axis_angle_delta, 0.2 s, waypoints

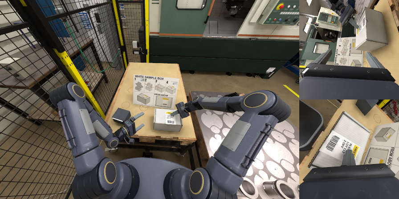R 505 -135 284, 7 63 -78, 79 44 43, 0. L 397 88 349, 72 -68 -13, -18 0 -98, 110. Base. Head 5 48. Camera 51 7 953, 66 6 -75, 9 -100 0

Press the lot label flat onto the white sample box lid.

right position: -5.0 0.1 -0.5; rotation: -0.32 0.82 0.48 1.0; gripper: 0.3
left position: 0.0 0.0 0.0; rotation: -0.98 -0.19 0.09 0.4
base: 0.0 0.0 0.0
head: -0.9 0.0
